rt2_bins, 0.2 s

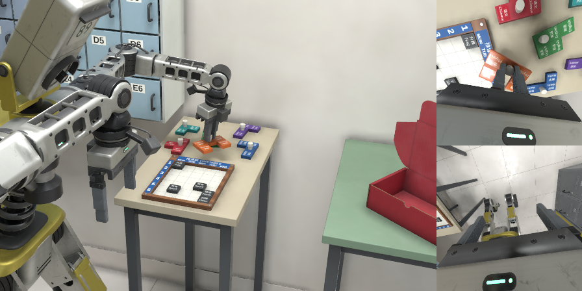R 303 -158 1110, 0 0 -100, 0 -100 0, 110. L 252 590 883, -16 7 -98, 41 91 0, 16. Base. Camera 747 -1018 1709, -25 86 -45, 96 29 2

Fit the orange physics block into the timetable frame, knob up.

0 128 128 128 128 128 128 0 126 119 128 128 128 158 255 128 128 128
